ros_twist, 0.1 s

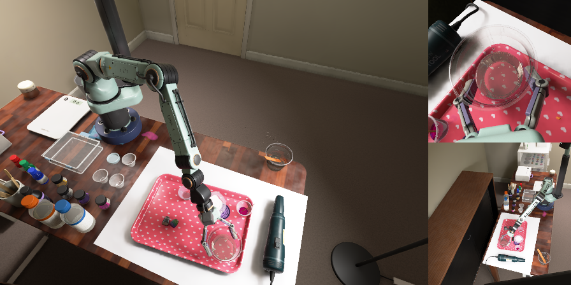R 578 178 35, 76 9 -65, 12 -99 1, 70. Camera 712 84 696, -56 27 -79, 42 91 1

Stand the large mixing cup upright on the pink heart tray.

twist: {linear: {x: 0.000, y: 0.000, z: 0.000}, angular: {x: 0.00, y: 0.00, z: 0.00}}
gripper: {position: 0.067}
